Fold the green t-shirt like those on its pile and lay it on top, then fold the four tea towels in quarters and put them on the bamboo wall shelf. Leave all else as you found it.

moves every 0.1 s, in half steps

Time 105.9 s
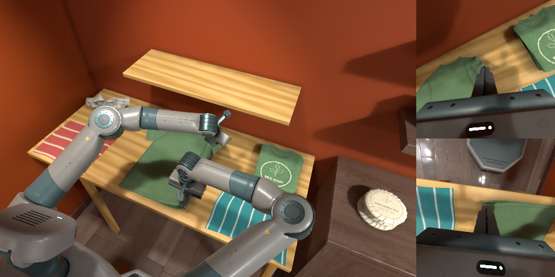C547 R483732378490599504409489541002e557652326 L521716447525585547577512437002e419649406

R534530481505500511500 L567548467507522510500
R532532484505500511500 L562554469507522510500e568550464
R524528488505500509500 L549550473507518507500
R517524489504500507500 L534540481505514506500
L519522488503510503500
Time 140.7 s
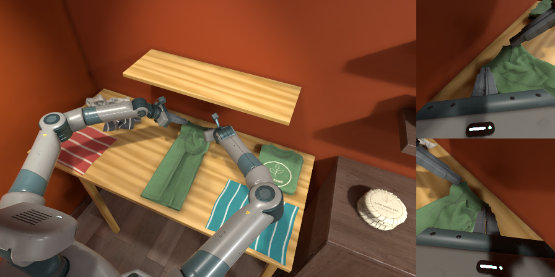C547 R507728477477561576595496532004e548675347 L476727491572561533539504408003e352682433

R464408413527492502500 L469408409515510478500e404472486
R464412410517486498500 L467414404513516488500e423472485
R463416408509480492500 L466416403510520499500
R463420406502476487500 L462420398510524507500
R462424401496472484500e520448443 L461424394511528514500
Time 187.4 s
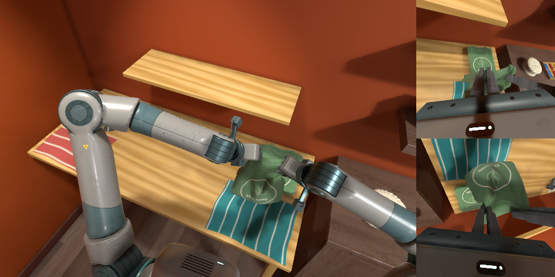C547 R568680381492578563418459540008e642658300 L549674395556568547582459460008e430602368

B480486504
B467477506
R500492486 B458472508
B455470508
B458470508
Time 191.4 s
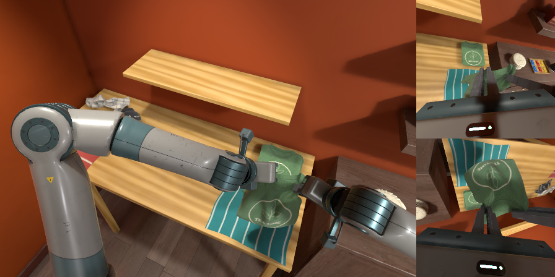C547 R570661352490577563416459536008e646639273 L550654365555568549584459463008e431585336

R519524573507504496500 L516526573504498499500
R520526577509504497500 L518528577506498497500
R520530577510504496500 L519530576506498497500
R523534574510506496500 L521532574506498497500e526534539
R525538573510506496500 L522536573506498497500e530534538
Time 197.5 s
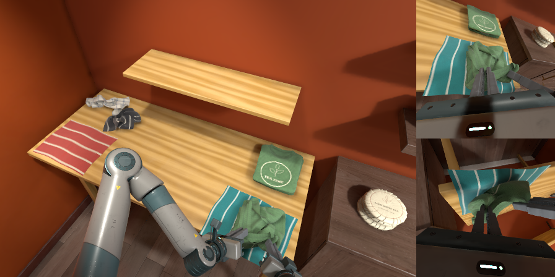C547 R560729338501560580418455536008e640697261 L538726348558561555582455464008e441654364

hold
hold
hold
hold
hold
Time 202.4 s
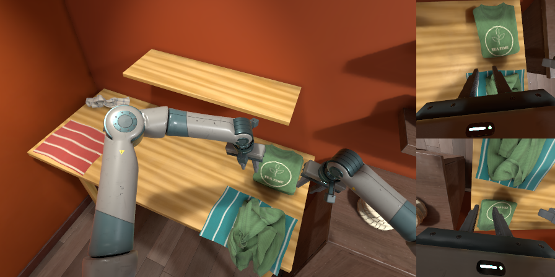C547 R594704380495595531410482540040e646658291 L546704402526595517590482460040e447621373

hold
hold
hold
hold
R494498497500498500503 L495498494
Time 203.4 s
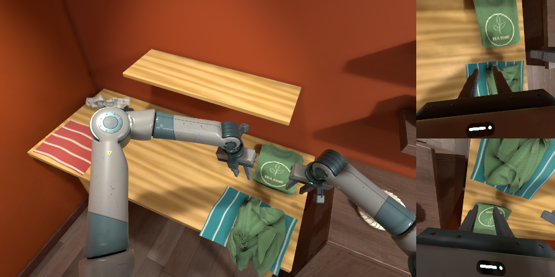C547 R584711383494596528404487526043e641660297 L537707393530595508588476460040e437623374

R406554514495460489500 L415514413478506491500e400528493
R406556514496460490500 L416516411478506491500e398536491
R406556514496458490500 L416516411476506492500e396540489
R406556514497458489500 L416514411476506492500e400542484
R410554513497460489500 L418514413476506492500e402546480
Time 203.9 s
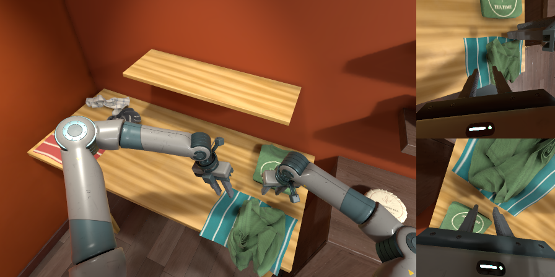C547 R566723386495597523400495499043e629665310 L521710376536593494585465461040e415629371

R423546512496466490500 L429512424479504492500e416544481
R442534508496474493500 L447510440485504495500e438534484
R466518505499484496500 L470506462490502498500
hold
hold
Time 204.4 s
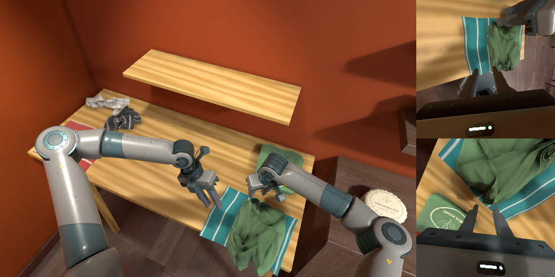C547 R555730388496598520402500481043e620668317 L511712365539591483583458463040e402635367

hold
R500498497
hold
R499502496
R499510493
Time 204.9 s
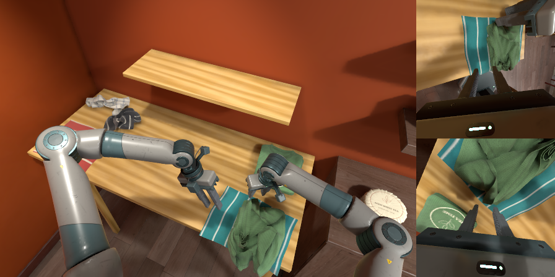C547 R554730388496598520402500481043e620668317 L511712365539591483583458463040e402636367

R500522489
R499534487
R500542489501502501500
R499544490
R500542494
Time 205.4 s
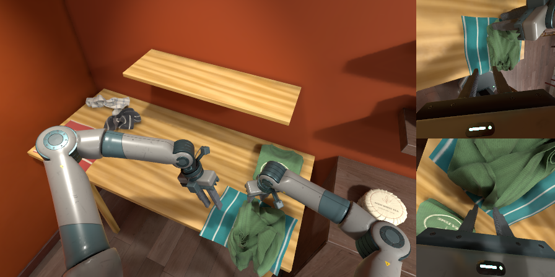C547 R554738386496598521402500481043e621672316 L511712365539591483583458463040e402636367

R500534494500500500500
R500522497
R500510497
hold
hold
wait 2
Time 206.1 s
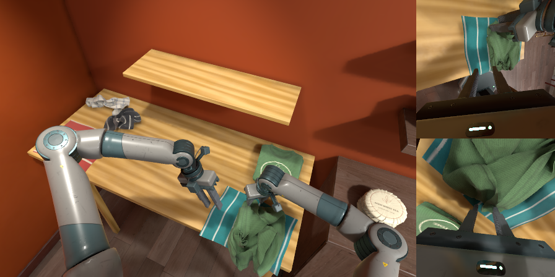C547 R554742386496598521402500481043e621675316 L511712365539591483583458463040e402636367

hold
R501500499
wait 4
R503498497500500500460
R503498497500500500460
R503498497500500500471
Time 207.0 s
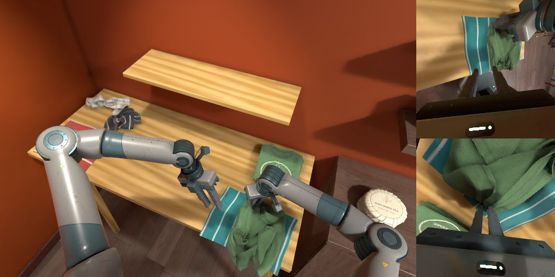C547 R554742386496598521402500481013e621675316 L511712365539591483583458463040e402636367

hold
hold
hold
R500498497
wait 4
R501486499500502500500
R504472499503506500500
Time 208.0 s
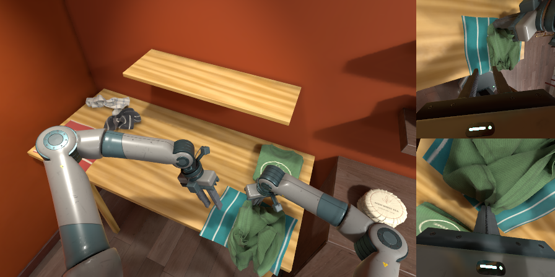C547 R554742386496598520402500481003e621675316 L511712365539591483583458463040e402636367

R511452500503508500500
R520440498504512502500
R530434499506516500500
R538436497506520500500
R548444496506524500500
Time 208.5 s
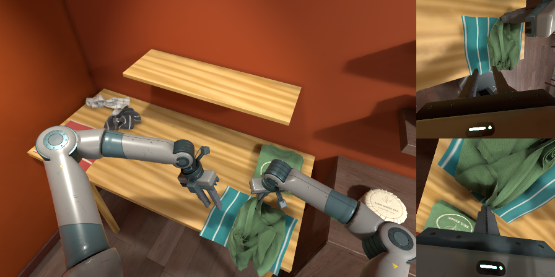C547 R559731386498597524400500491002e624669314 L511712365539591483583458463040e402636367

R560452493506528500500
R567462489507528499500
R571468488507528499500
R571472488507526499500
R570478486504524499500
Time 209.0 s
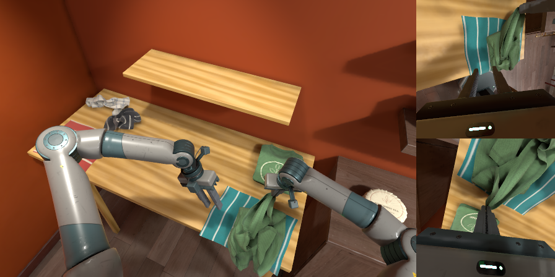C547 R572722384503596529401500511002e632664307 L511712365539591483583458463040e402636367

R561482489504518499500
R548486490503514500500
R529490492
hold
hold
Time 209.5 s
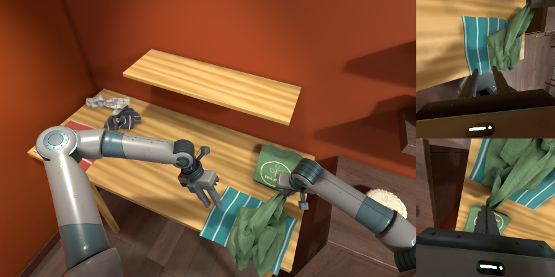C547 R582720383506595530402500521002e637663302 L511712365539591483583458463040e402636367

hold
hold
hold
R510492505503502500500
R519484512504504499500
R535472522509506497500
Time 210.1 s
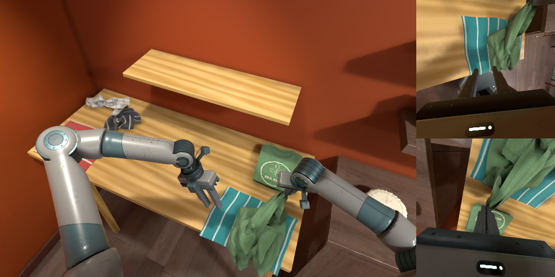C547 R583719384507595531402500521002e637663302 L511712365539591483583458463040e402636367

R546464531510506496500
R554460534511508497500
R556458536513508496500
R558458536513508496500
R556458536513508496500
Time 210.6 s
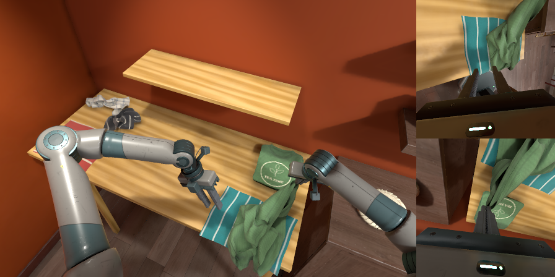C547 R595710392511592538404500527002e639659300 L511712365539591483583458463040e402636367

R557458537513508496500
R553458535513508496500
R547464530510508496500
R535472522
R522482512504504499500
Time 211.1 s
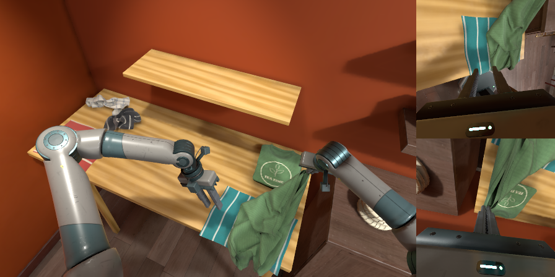C547 R605703399515589544405500532002e639657298 L511712365539591483583458463040e402636367

hold
hold
hold
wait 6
L503498497500500500492
L514500495503506500500
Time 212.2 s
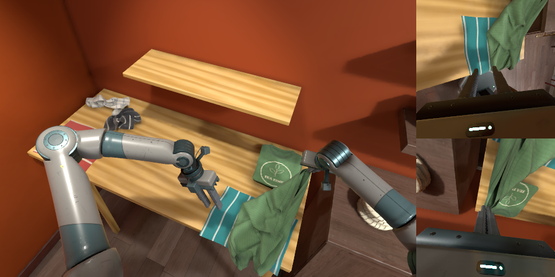C547 R606703400515588544405500533002e640656298 L511712365539591483583458463033e402636367

L531502490508512500500
L557508482516520502500
R501498499 L576510475523526503500
L587512473525532504500e619466530
L591512471527534502500e622464525
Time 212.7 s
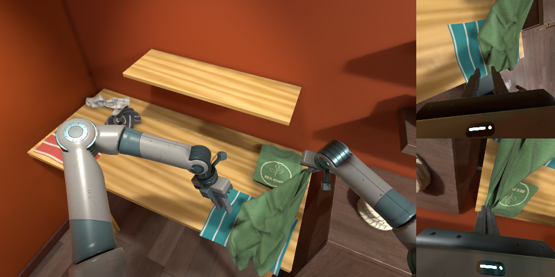C547 R606703400515588544405500533002e639656298 L521714362535593487578463450032e417631372

L591512471527534502500e625468519
L591512471527532502500e626472513
L591512471524532502500e626476508
L590512473524532502500
L590514473525534504500
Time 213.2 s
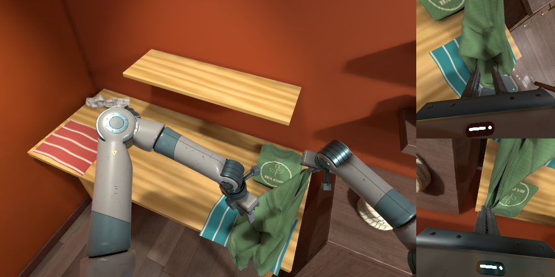C547 R606703400515588544405500533002e640656298 L543717356530595497561478424032e444624375

L590514473527534502500
L590512473527534502500
L587512473525532501500e615490479
L574508477523528501500
L557506482517520500500
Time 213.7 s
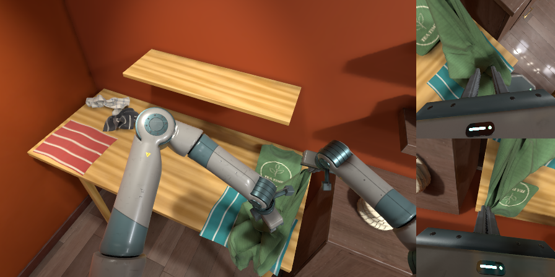C547 R606703400515588544405500533002e640656298 L562721351528596508541496409032e469621371

L534502490510512499500
L514500495504506499500
hold
hold
hold
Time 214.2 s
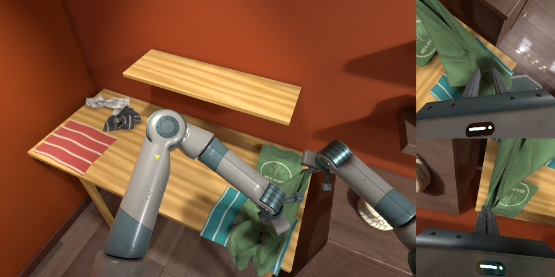C547 R606703400515588544405500533002e640656298 L566721350529595511536500407032e475621370

hold
L501506499
L504516499
L509528497
L513538496
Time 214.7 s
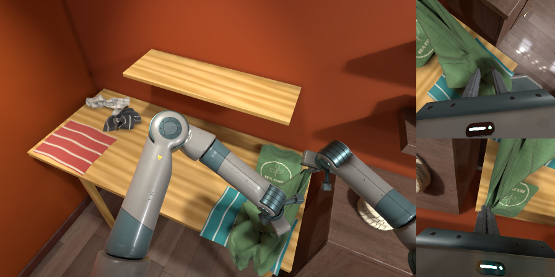C547 R606703400515588544405500533002e640656298 L567724350529595511536500407032e476622371

L513544496
L511548497
L507548499e525530504
L503546497
L500538497
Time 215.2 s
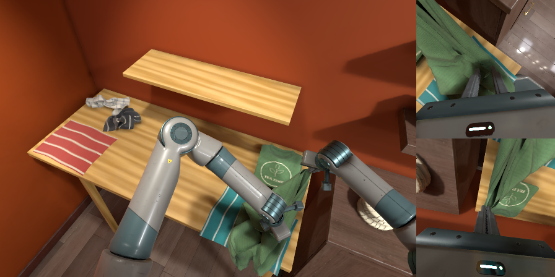C547 R606703400515588544405500533002e640656298 L570735350529595511536500407032e482629371

L499530499
hold
L499506499
hold
hold
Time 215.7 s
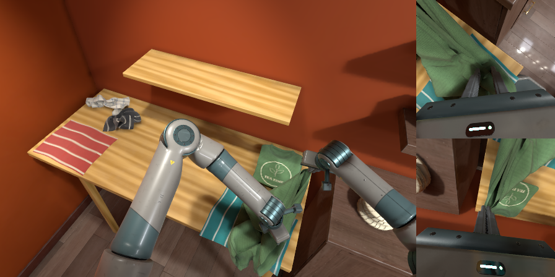C547 R606703400515588544405500533002e640656298 L570738349529595511536500407032e483631372

hold
L497498500500500500468
hold
hold
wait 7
L497494497500500503500
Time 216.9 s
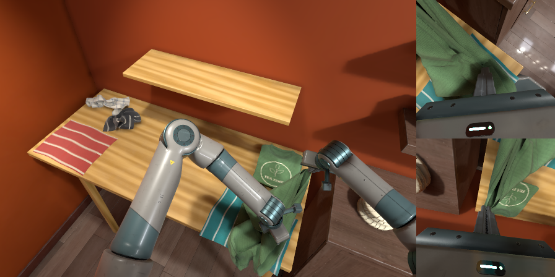C547 R606703400515588544405500533002e640656298 L570738350529595511536500407000e483631372

L496488498
L494480500498500507500
L492476500497498508500
L493476498497500508500
L493480496498500507500
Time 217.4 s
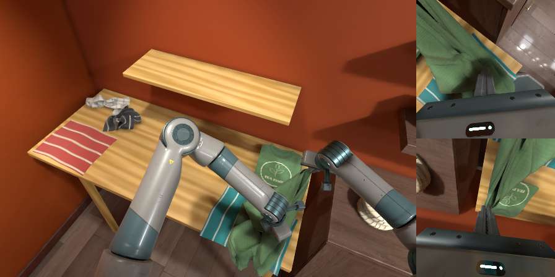C547 R606703400515588544405500533002e640656298 L569734350524597509536500407000e483629371

hold
L496494498
hold
hold
hold
L497500500499500501540
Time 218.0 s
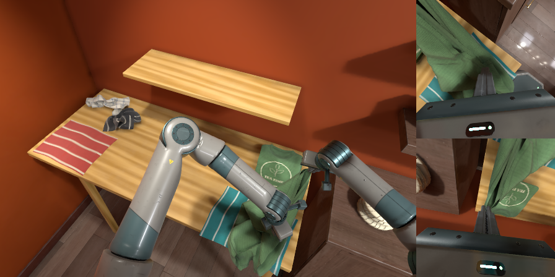C547 R606703400515588544405500533002e640656298 L568733350523597509536500407000e483628371

L494500500497500503500
L494500500497500506500
L494500500497500506500
L494500500
hold
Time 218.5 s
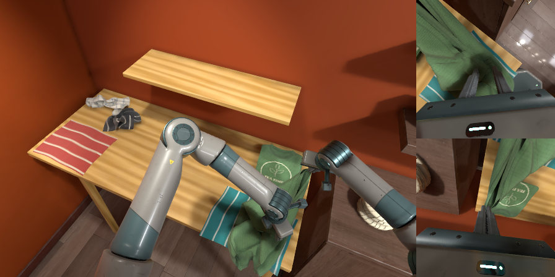C547 R606703400515588544405500533002e640656298 L567734350519598507536500407040e483629371

hold
hold
L499506499
L499514499
L499524499
L497532500e511518503
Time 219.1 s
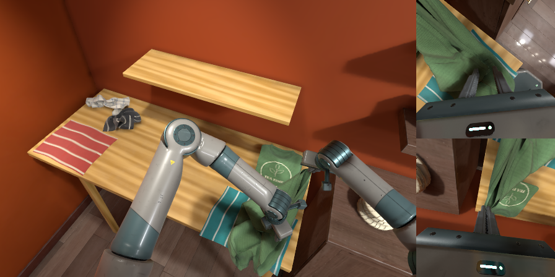C547 R606703400515588544405500533002e640656298 L567736350519598507536500407040e484630371

L497530500
L497524500
L499514499
hold
hold
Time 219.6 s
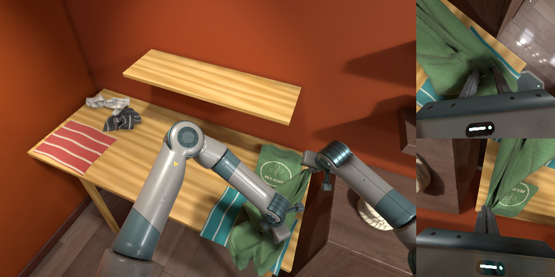C547 R606703400515588544405500533002e640656298 L567741350519598507536500407040e485633372

hold
L497498497500502500490
L497498497500502500490
L499498499500500500490
L499498499500500500490
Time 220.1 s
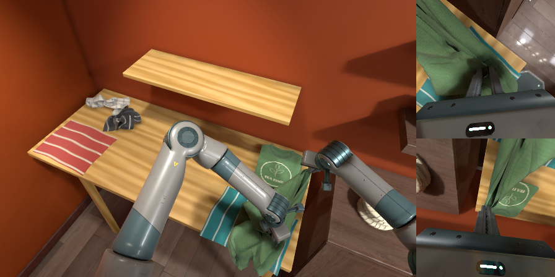C547 R606703400515588544405500533002e640656298 L567741350519598507536500407020e485633372

L499498499500500500490
L499498499500500500490
L499498499501500499495
L499498499501500499495
hold
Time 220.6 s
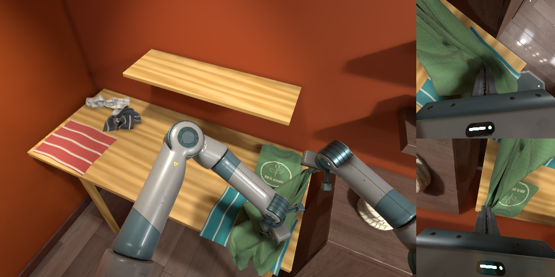C547 R606703400515588544405500533002e640656298 L567741350520598507536500407003e486633372

L497500500500500500500
hold
hold
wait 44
L496488501501500499500
L493478507502500496500
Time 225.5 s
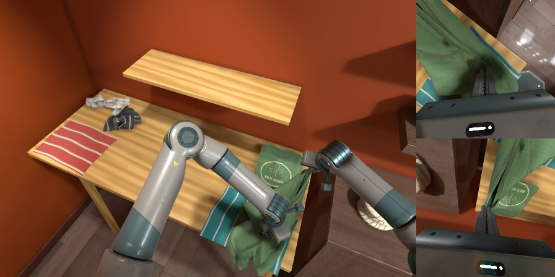C547 R606703400515588544405500533002e640656298 L567741350519598507536500407003e485632372

L491464514502500493500
L488456519503500492500
L488450522505500490500
L488448522505500490500
L490456521505498490500e460476502
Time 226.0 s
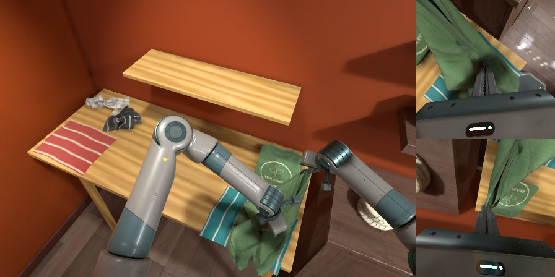C547 R606703400515588544405500533002e640656298 L565732354525596510536500407003e477628373

L491466517
L494478508502500496500
hold
hold
hold
hold
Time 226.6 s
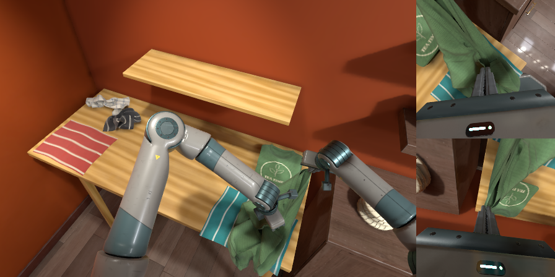C547 R606703400515588544405500533002e640656298 L565727356529595511536500407003e473625372

R499496496 L493486507501498499500
R499494493 L488472514500498497500
R500492489 L479450525502498496500
R502492484 L475436535502498493500
R503492483 L472428543502498493500
